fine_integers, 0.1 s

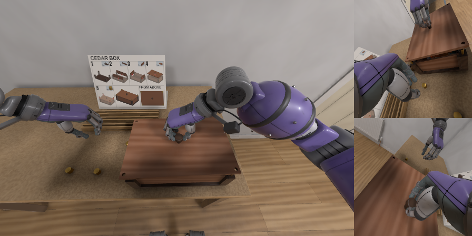R 373 -8 182, 1 2 -100, 10 99 2, 21, tips 15 29 124, 22 66 125, 4 65 125, -12 59 121. L 386 292 186, 0 0 -100, -53 85 0, 18, tips 15 -30 124, 21 -63 125, 4 -63 125, -13 -64 122. Base. Head 0 49. Camera 161 0 521, 66 0 -75, 0 -100 0
37307,-771,18245,1609,31279,297,2096,1519,2929,12411,2159,6579,12516,398,6471,12527,-1232,5903,12109,38568,29197,18620,-8578,30222,-46,1795,1492,-2991,12441,2095,-6294,12525,407,-6277,12532,-1264,-6384,12151,0,0,0,3,8512

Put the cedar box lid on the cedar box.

37321,-772,18245,1739,31184,302,608,1728,5038,11705,1999,5291,12111,456,5576,12169,-1234,5897,12111,38550,29197,18626,-8579,30220,-47,1784,1481,-2912,12451,2096,-6349,12539,407,-6330,12537,-1267,-6389,12148,-24,-1,0,21,8514
